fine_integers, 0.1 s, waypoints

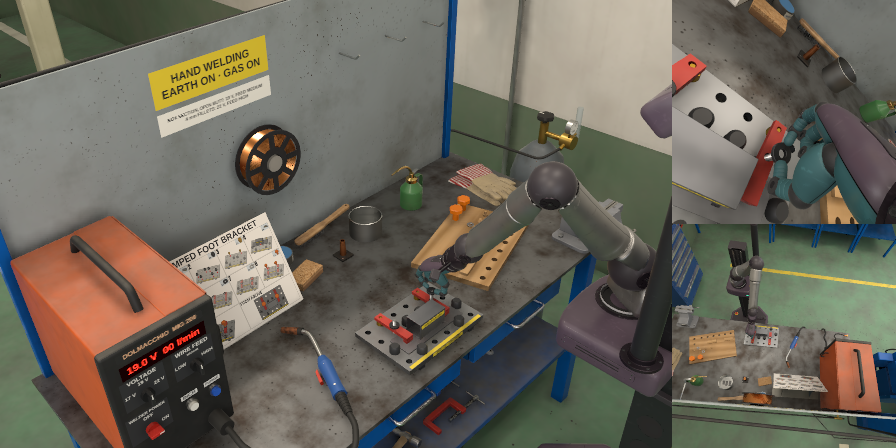R 509 185 78, 0 -7 -100, 100 0 0, 12, tips 18 28 107, 17 65 108, 6 45 63, -10 43 56, -22 42 51. Base. Camera -437 1335 1332, 63 -54 -57, -67 -74 -5
50885,18528,7815,21842,21900,-796,1151,1768,2835,10658,1743,6469,10833,649,4503,6255,-1008,4253,5609,-2185,4217,5106,0,0,0

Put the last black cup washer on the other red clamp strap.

50765,18551,7004,21846,21898,-801,0,1766,3426,10381,1886,5834,10547,651,4424,6308,-1019,4267,5576,-2127,4174,5123,-39,-9,-1
